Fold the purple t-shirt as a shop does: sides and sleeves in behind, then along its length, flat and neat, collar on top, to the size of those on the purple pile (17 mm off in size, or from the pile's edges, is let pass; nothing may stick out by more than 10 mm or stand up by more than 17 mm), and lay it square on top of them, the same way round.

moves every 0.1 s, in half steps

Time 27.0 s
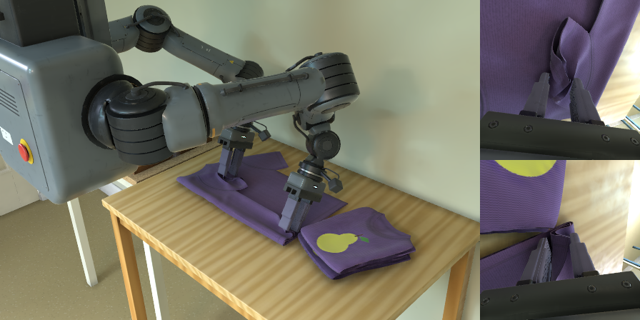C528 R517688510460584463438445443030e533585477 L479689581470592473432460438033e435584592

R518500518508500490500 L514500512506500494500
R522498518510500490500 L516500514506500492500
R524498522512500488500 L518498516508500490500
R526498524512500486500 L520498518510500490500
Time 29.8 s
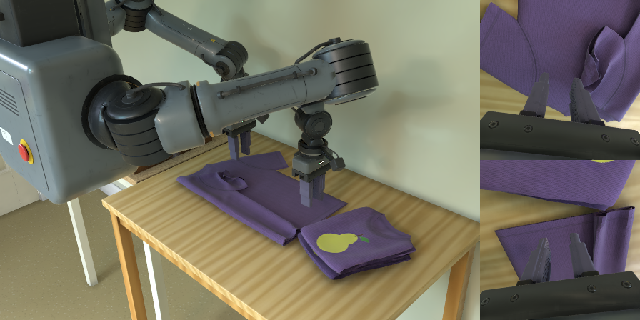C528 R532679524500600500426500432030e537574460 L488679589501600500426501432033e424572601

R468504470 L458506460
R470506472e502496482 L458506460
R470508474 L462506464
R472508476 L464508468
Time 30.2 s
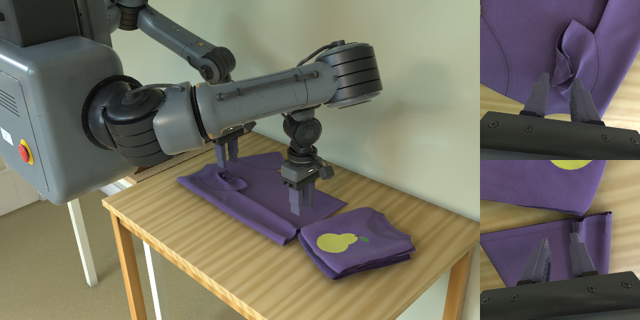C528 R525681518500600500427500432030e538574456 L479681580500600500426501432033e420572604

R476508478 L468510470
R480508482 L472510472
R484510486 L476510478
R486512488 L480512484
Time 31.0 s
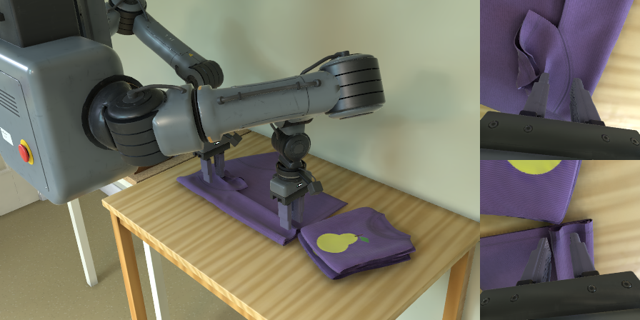C528 R519687513500600500427500432030e539578454 L470687572500600500426500432033e419576606

R496526496 L496526496
R498518498 L498518498
R500510500e502520494 L502510502
R504504504e502516494 L506504506
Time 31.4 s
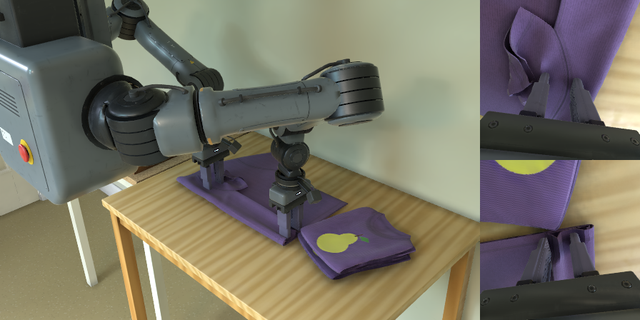C528 R519691512500600500427500432030e539582454 L470692571500600500426500432033e420579606

R506500506e500510500 L512500510
R508500506e500502502 L518500516
R508500508 L522500520
R510500510 L526500522
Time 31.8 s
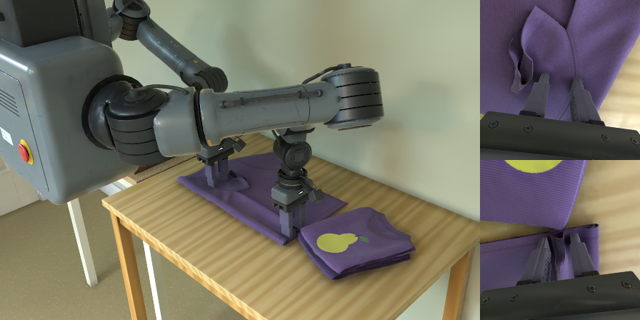C528 R520692513500600500427500432030e539583454 L473692574500600500426500432033e421579605

R512500512 L528500526e510494492
R514500512 L532500528
R516500514 L534500530
R516500514 L534500532
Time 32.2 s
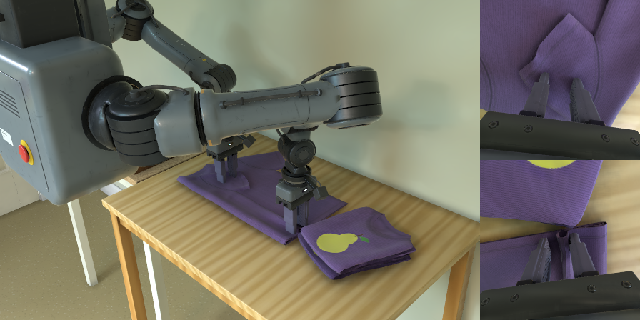C528 R523692516500600500426500432030e539583456 L480692581500600500426500432033e424579603

R516500516 L534500532
R518500516 L534500530
R518500514 L532500530
R516500514 L532500528
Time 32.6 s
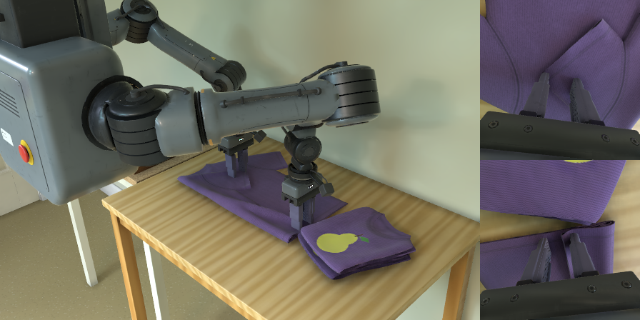C528 R527692519500600500426500432030e539584458 L487692587500600500426500432033e427580600

R516500516 L528500526
R516500516 L526500524
R516500514 L524498522
R516498514 L522496518
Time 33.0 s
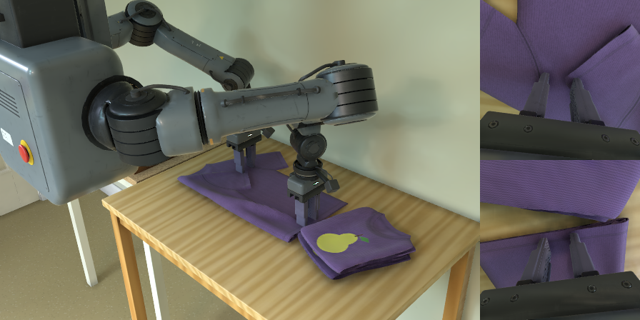C528 R530692523500600500426500432030e538584461 L493692593500600500426500432033e430582598

R518494514 L520494518
R518492516 L518490518
R518488516 L516488516
R520484516e496488514 L516484516
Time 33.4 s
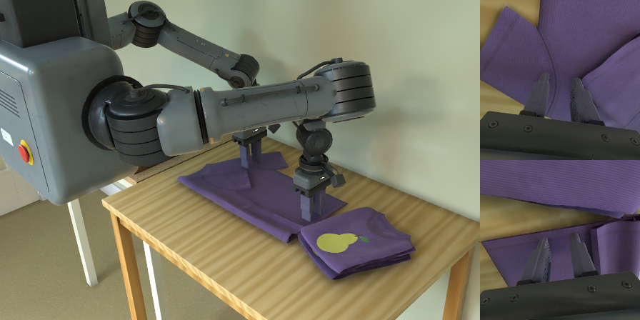C528 R534690526500600500426500432030e538583463 L497690597500600500426500432033e432582596

R520482518e498484510 L516482516e504504500
R520482518e496488512 L514482514e502508502
R518482516 L510484512
R518482516 L512482512
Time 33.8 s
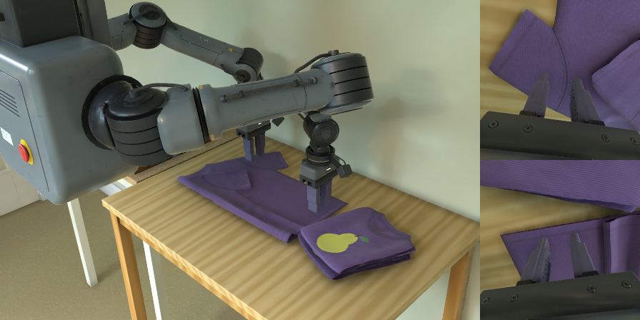C528 R538686530500600500426500432030e537581466 L500686600500600500426500432033e433582595

R520482516 L514482512
R516482514 L512484510
R510490508 L506490506
hold
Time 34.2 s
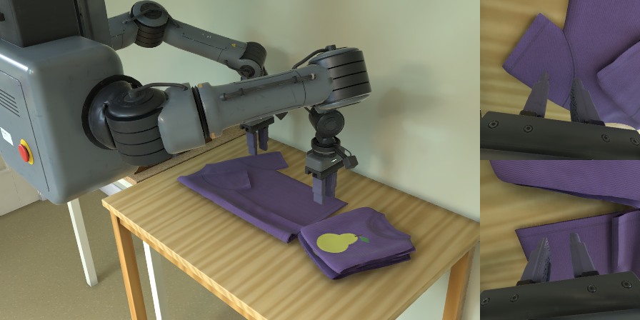C528 R542682533500600500427500432030e536579468 L502682602500600500426500432033e435581593

R500500500
hold
B501500500
B509500500
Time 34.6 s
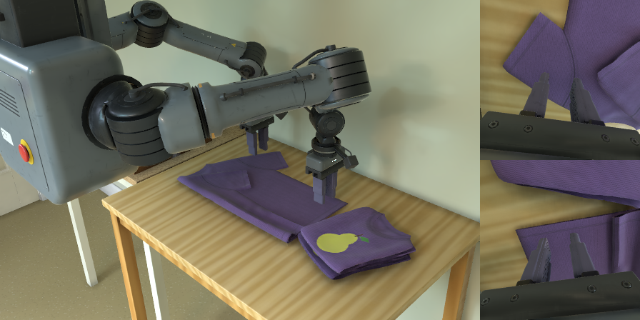C528 R542683533500600500427500432030e536579468 L502683602500600500426500432033e435581593

R500500502 B522500500
B532500500
B530500500
B518500500
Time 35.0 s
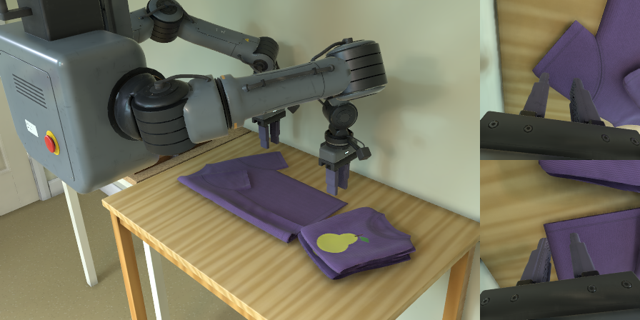C528 R552682542500600500426500432030e545579475 L512682611501600500426501432033e443581601

hold
hold
hold
hold
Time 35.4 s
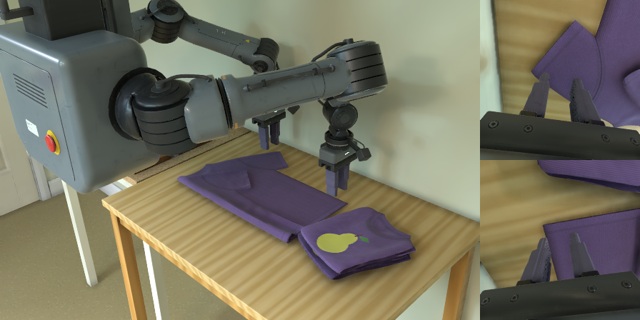C528 R551683541500600500427500432030e546579476 L512683610500600500426500432033e444581602

hold
hold
R500506500 L502506502
R502510502500500500497 L504510506500500500497
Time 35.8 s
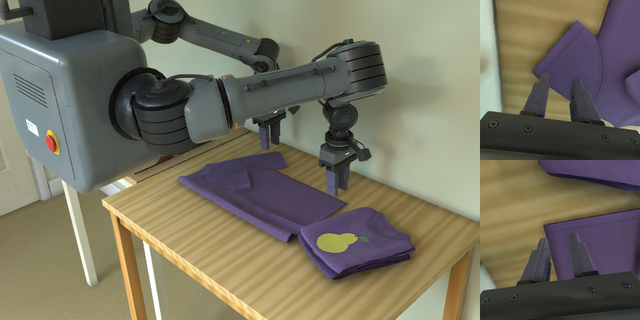C528 R551683542500600500426500432030e546579476 L512683611500600500426500433033e444582601

R502516502 L506514506
R502518502 L508518508
R502522500 L510522508
R504522502500500500496 L510522510500500500494
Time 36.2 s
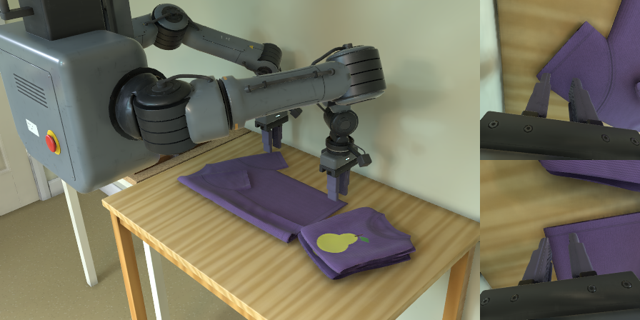C528 R552688542500600500426499432025e545582478 L514687613500600500426500433026e446585599

R504522502 L508522510
R502520502 L508520510
R502516502 L508516508e506526486
R502512502 L506514504e506524490
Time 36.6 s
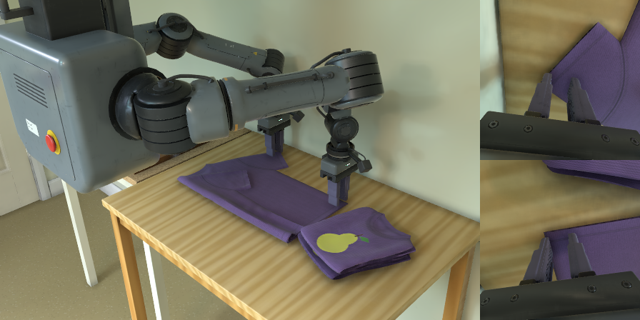C528 R552691543500600500427500432025e545585479 L515691615500600500426500432026e449591596

Le502512496
R500502500 L500502502
hold
hold
hold
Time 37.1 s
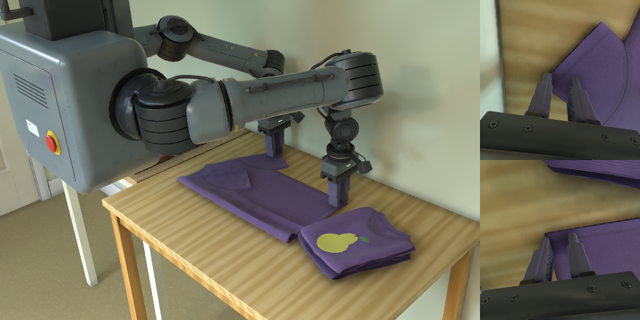C528 R552692543500600500427500432025e545585479 L516692615500600500426500432026e449592595

R500504500 L500502500
R500506500 L500504500
R500506500 L500506500
R500506500 L500506500
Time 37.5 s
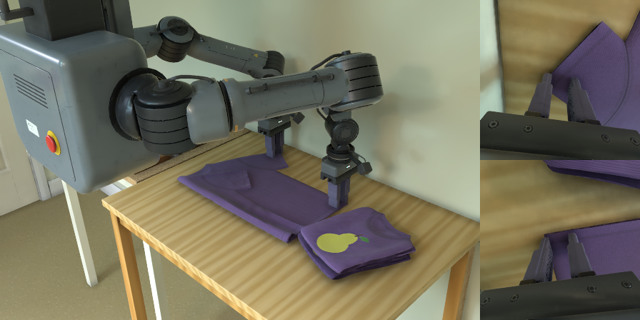C528 R553693543500600500427500432025e545586480 L515693615500600500426500432026e449593595

R500508500 L500508498
R498508500 L500508500
R498510500
R498508500 L498506498
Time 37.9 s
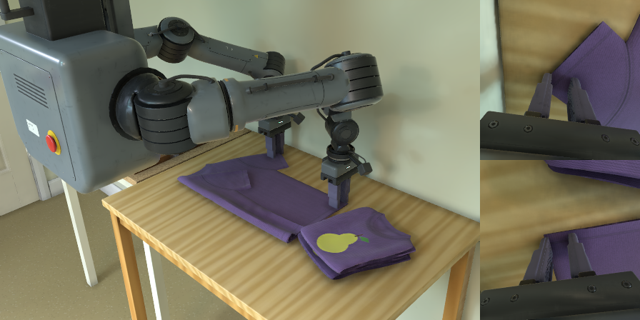C528 R553693543500600499427499432026e545586480 L516693615500600500426500432026e449593595

hold
hold
R498508498502500500493 L498506498500500500494
R496506496 L496506496
R494506496500500500490 L494506494500500500490
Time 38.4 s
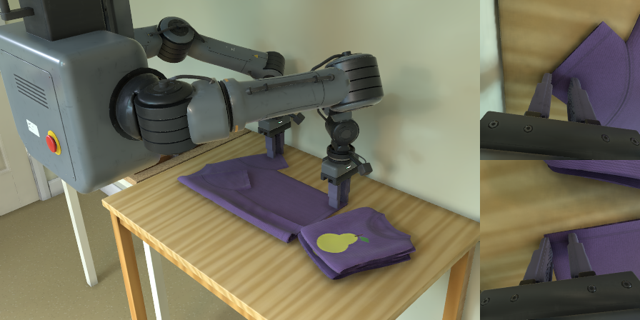C528 R553693543500600500427500432025e545586479 L516693615500600500426500432026e449593595

R494506494 L492506494
R494508494500500500495 L492504494500500502490
R492508494 L492506496
R492508494500500500494 L492506494500500500495
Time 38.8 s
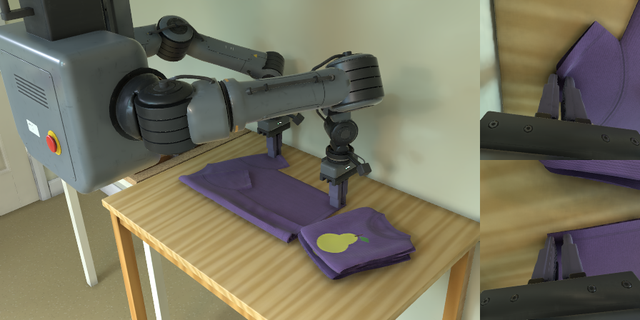C528 R552693542500600500426500432012e545586479 L515693614500600500426500432011e449592596

R490508492500500500494 L490506492498500500495
R492508492 L490506494
R494508492500500500495
R494508494 L494508496
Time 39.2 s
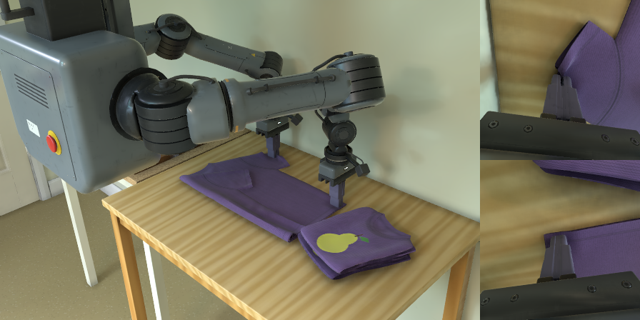C528 R551693541501600500426500432000e545586478 L514693614501600500426500433003e447592598

hold
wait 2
R496502494500500502500
R496498494500500502516
R496494496
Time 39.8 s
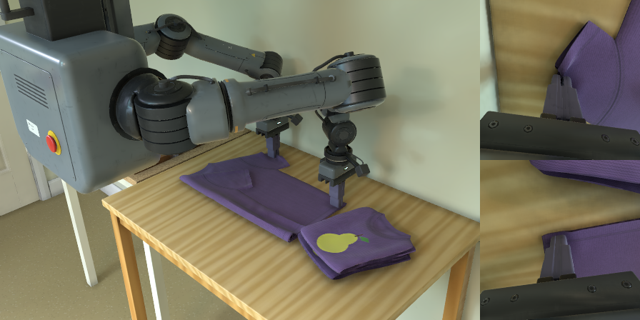C528 R551693541500600500426500432000e546586477 L514693613501600500426500432003e447592598

R498492498500500502532
R498494498
hold
hold
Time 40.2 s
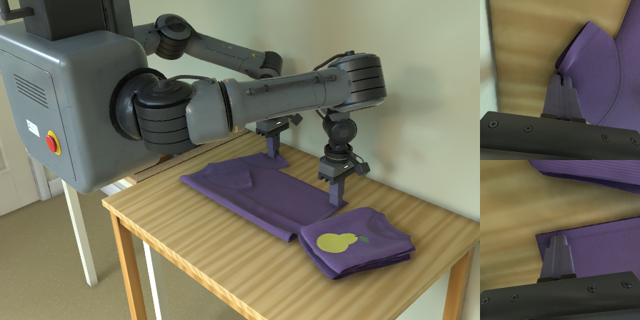C528 R551692541499600500426500432000e546585477 L514693614501600500426500432003e447592598

hold
hold
hold
hold
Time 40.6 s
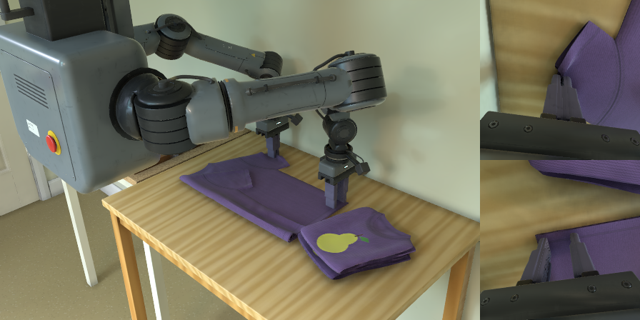C528 R551692541499600500426500432032e546585477 L514693614501600500426500432003e447592598

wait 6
R498502498
hold
hold
hold
R502502502498502498500
R506502504
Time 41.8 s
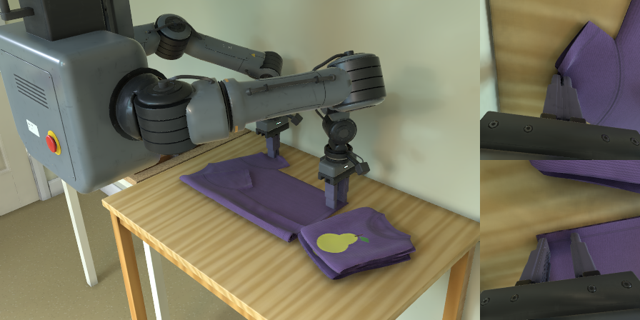C528 R551692541500600499426500433032e546585477 L514693614501600500426500432003e447592598

R504504506
R504504504
hold
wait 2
R498502498
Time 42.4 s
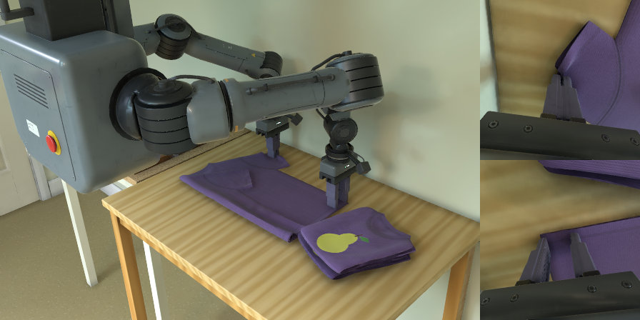C528 R552692542500600499426500433032e545586479 L514693613501600500426500432003e447592598

R498506498
R500508498
R500508498
R498508498
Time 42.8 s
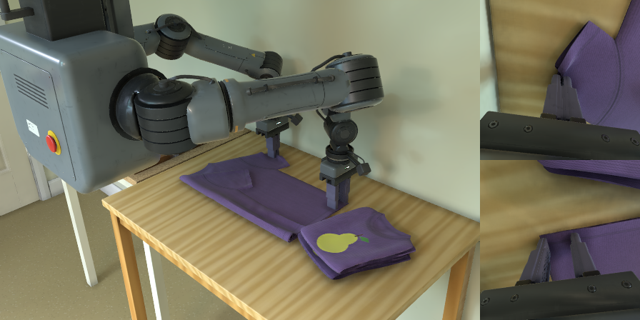C528 R552693542500600499426500433032e545586479 L514693613501600500426500432003e447592598

R498510498
R498508498500500500495
R496508496
R494508494500500500490
R494506494500500500490
R494506494500500500497
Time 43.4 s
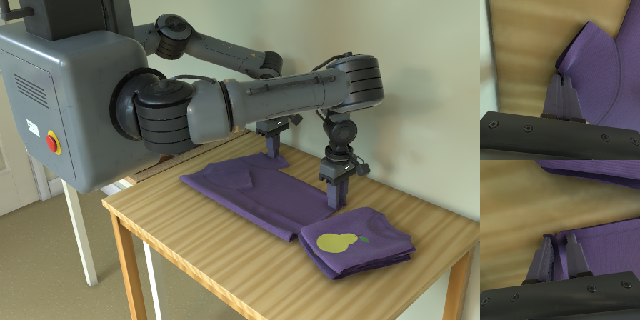C528 R552693542500600499426500433021e545586479 L514693614500600500426500432003e447592598

R494508494
R494508494500500500496
R492506492
R494508492500500500496
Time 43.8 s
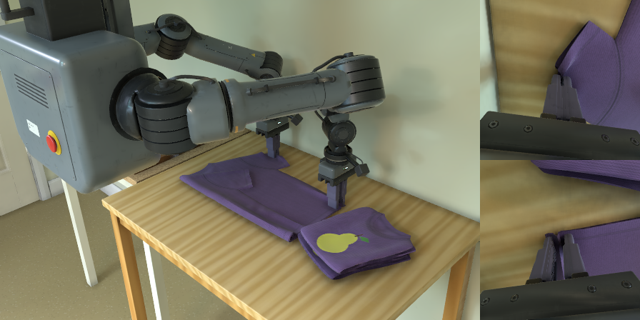C528 R551693541500600500426500433015e545586478 L514693614500600500426500432003e447592598

R494508492
R492506492500500500494
R490506490500500500494
R492508492
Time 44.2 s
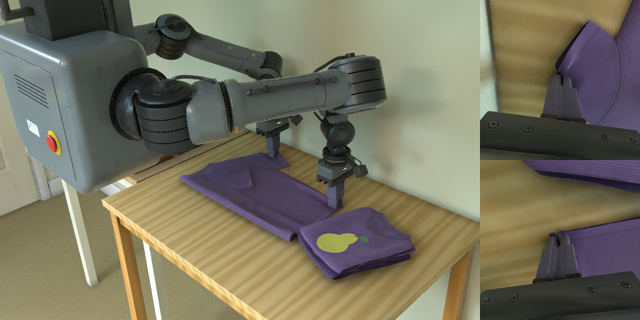C528 R550693540501600500426501433005e546586477 L514693614500600500426500432003e447592598

hold
R494506494498500502500
R494506494498500502490
hold
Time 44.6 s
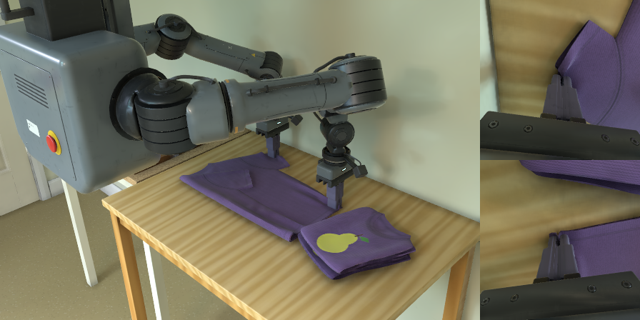C528 R550693540500600500426500433004e546586476 L514693614500600500426500432003e447592598

hold
R496502496502500498500 L494494496502500500500
R496496498 L494482496504500498500
R498492498504498496500 L494476498504500496500
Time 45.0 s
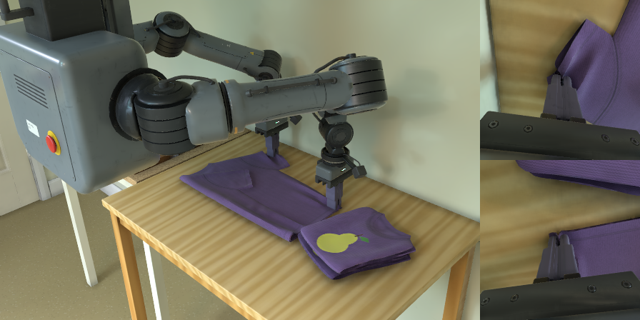C528 R549693539501600500426501433004e546586476 L513691613501600501426502433003e446590599

R500492500506498494500 L496474498504500496500
R500492500506500494500 L496472496504500496500
R498492498506500494500 L492470492506500494500
R498490498506500494500 L490468492506500492500
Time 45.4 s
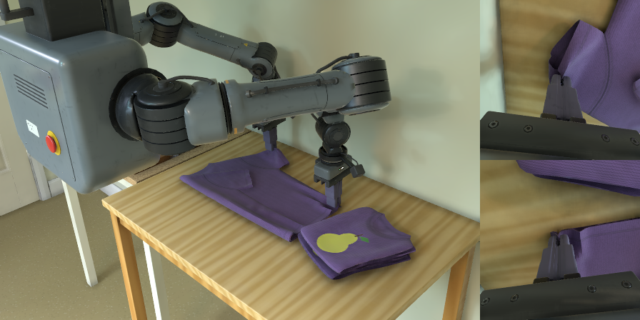C528 R549691539506600505427507432004e547585472 L512685612505600505426507433003e442584604

R496490498506500494500 L488468490506500492500
R496492498506500492500 L486468486506500494500
R496492496508500490500 L484466484508500492500
R496492494508500490500 L478468480508500492500
